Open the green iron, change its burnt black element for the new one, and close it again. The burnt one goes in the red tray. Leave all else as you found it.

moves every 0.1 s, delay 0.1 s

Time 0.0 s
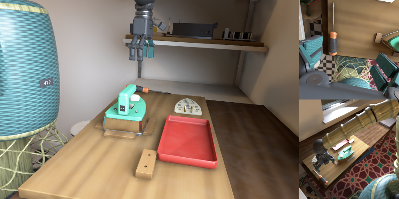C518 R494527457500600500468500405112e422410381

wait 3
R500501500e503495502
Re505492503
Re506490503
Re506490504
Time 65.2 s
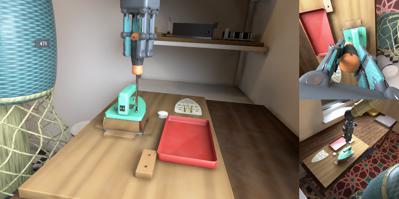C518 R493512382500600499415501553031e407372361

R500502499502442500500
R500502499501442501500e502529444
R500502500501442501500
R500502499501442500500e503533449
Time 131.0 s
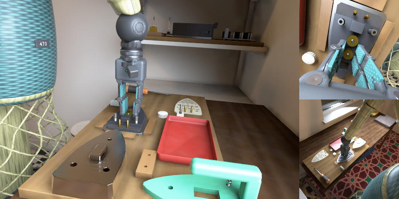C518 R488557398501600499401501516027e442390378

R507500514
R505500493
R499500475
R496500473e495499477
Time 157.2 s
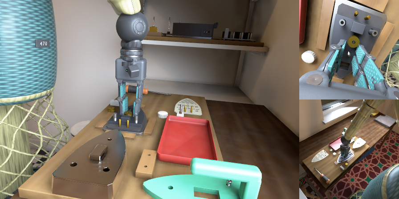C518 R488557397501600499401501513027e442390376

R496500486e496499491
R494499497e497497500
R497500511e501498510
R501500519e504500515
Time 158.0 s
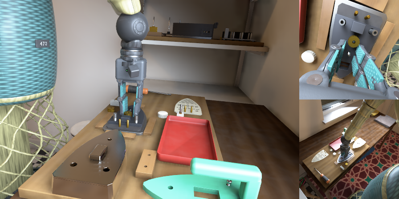C518 R488557397501600499401501513027e442390376

R496499487e496498490
R494500498e498498500
R497500511e501498510
R500500518e503499515
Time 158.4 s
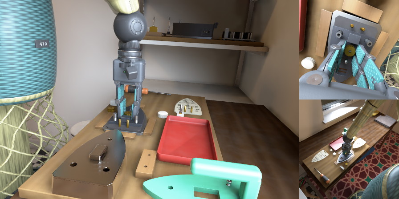C518 R487557392501600499401501513027e440390372

R501500514e502500511
Re501500504
hold
hold
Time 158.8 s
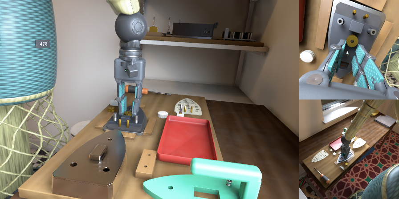C518 R487557397501600499401501513027e441390377

R501499493
R501497488500500500473
R501498490
hold
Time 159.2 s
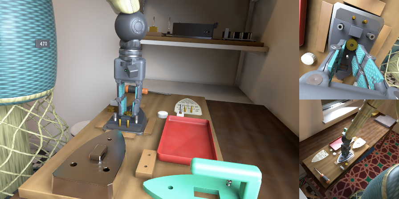C518 R487556394501600499401501513025e440389374

hold
R500498500
R500493499
R500488500e490493494
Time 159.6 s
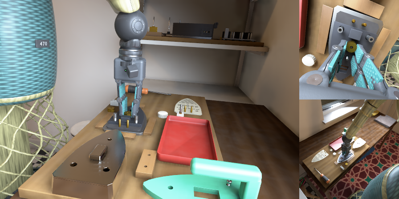C518 R488556394501600499401501513022e440389374

R500490500
hold
hold
hold
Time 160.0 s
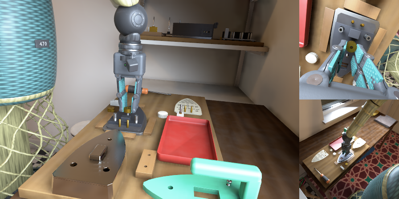C518 R487552394501600499401501513022e437387372

R495493495
R490487489
R481489478
R473495469500501500500e479491481
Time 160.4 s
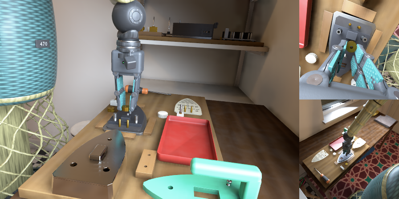C518 R486551392501600499401501513022e434385370

R469500464e479492478
R468503463500502500500e482494481
R469511466e493499487
R473521470e506506495
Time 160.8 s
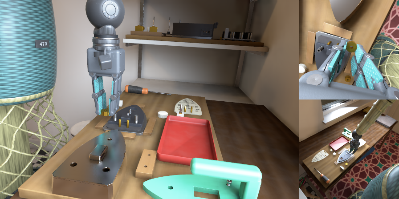C518 R473549377501600500401501515022e425382361

R485526482e520512505
R494526493e527515511
R499518499e522511512
R500510501499501500500e512507508
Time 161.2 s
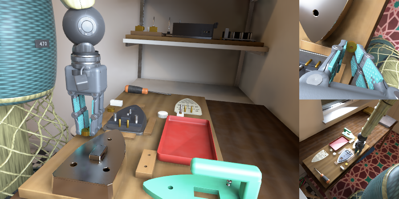C518 R465559368501600500401501515022e431386360

Re504503504
hold
hold
R500502500500500500513
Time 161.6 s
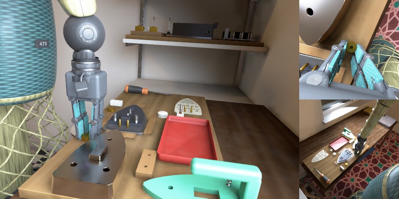C518 R465562368501600499401501516022e434388361

hold
R499502500
hold
R498500500
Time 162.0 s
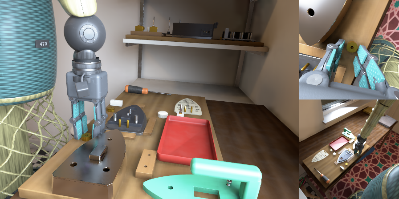C518 R465562368501600499401501516034e434388361

R498492500
R500481502
R507471510
R514470520500499500540
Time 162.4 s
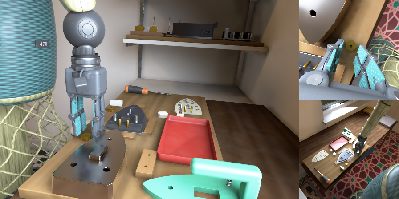C518 R465559368501600499401501516035e429385360

R522480529500499500540e494493508
R527491537500499500540e510501516
R530498540500499500540e518506520
R529499540500499500530e519507521
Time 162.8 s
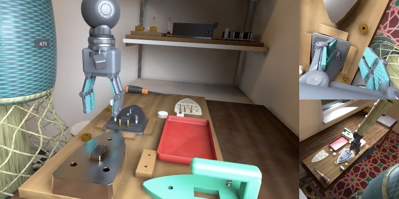C518 R474549380501600499401501515075e426382364

R526500537
R524502532501499500500
R518505524
R511506515
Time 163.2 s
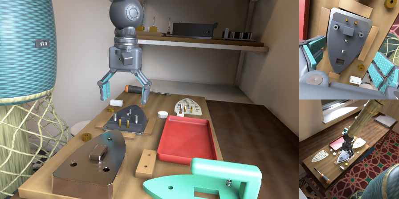C518 R485549396501600498401501514105e434385373

R504504507
R501501502
hold
hold
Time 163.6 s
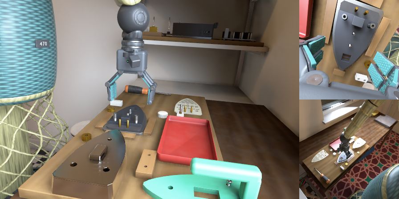C518 R488551400500600499401501513105e438387376

R500509500
R500518500e514511505
R500523500e517514507
R500521500e516513509
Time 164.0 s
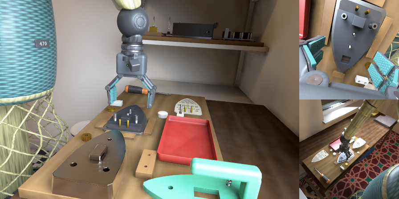C518 R488553400501600499401501513105e441389377

R500514500e511509507
R500506500e505504504
R499502500e502501502
Re501500501
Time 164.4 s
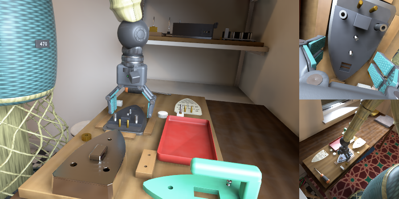C518 R489561400501600499401501513105e445393380

R500500500
R500500500500500500460
R500500500500500500460
R500500500500500500460
hold
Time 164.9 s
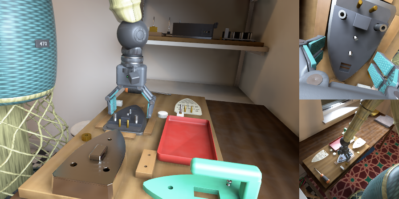C518 R488561399501600499401501513105e446393380

hold
R500500500500500500460
R500499500500500500490
R500493500500500500490
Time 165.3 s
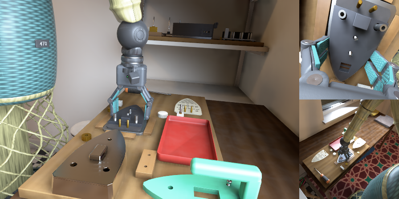C518 R488561400501600499401501513091e446393380

R500486500500500500490
R500479500
R500475501e482487492
R500482501499499500500e488492494
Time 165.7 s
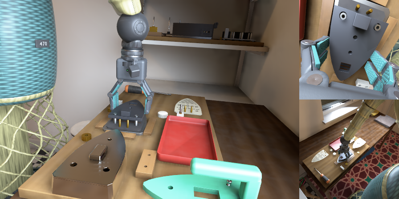C518 R488555399501600500401501513090e442390378

hold
hold
hold
R504492507
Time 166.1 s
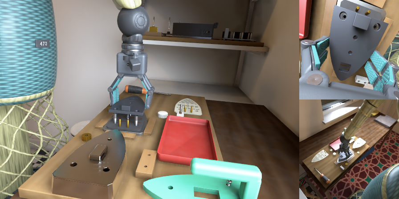C518 R489553400501600499401501513090e439388376

R510488515
R520493527499501500500
R527502537e518512523
R532508543500501500500
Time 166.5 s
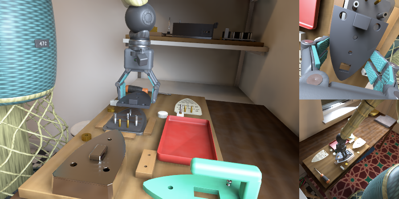C518 R495551408501600499401501514090e440388380

R532509543500502499500
R531510543
R529513542500501499500e523523527
R522518530e521523519
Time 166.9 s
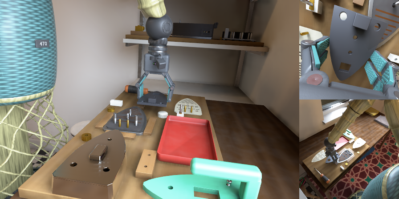C518 R509556427501600498401501516090e451396393

R512521515e517520515
R504515505e510513509
R500507501e505506505
R499503500e502503502
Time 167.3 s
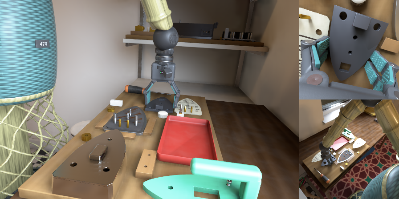C518 R514563433501600499401501516090e458404399

Re503504499
hold
hold
R499504500500500502514
hold
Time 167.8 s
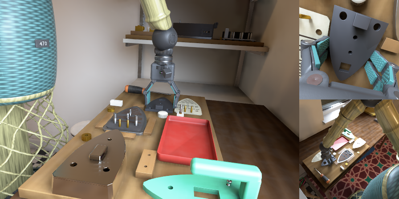C518 R514564433503600499401503516090e458404400

hold
hold
R499498499
R500489499
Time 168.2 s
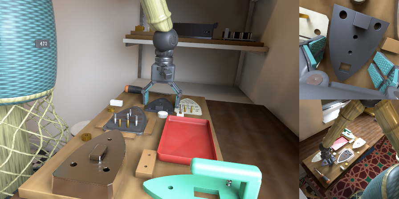C518 R514565433501600499401501516105e459405400

R499478498
R495471490
R490470480500499500460
R484479467501499500460
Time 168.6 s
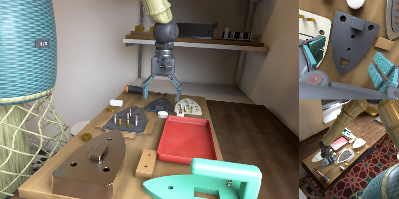C518 R513557431501600498401501516105e454400397

R479489457500499500460e482485466
R477495452500499500460
R477496451500500501477
R477496453500500501500
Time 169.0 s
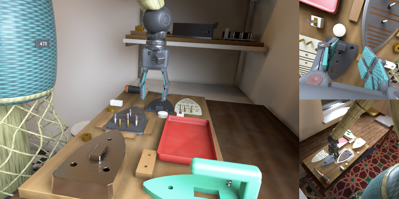C518 R504550414502600499401502515050e445392383

R478496453e481491468
R477496452499499500500e480492466
R478496452
R479497456499499501500
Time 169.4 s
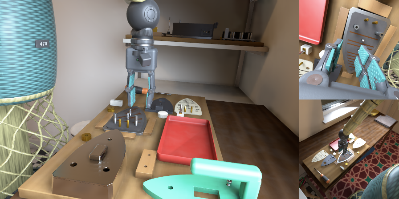C518 R496549396501600500401501514040e437388368

R482499462499499501500
R487502472e489499482
R492504482
R496503491
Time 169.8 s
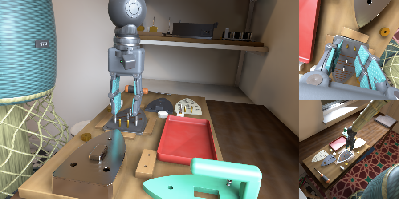C518 R486548377501600499401501513040e429386357

R499501498
hold
hold
R500507500
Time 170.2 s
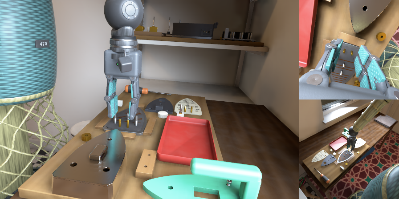C518 R485549374501600499401501513040e429386356

R499515501
R499519501
R500518501
R500512500
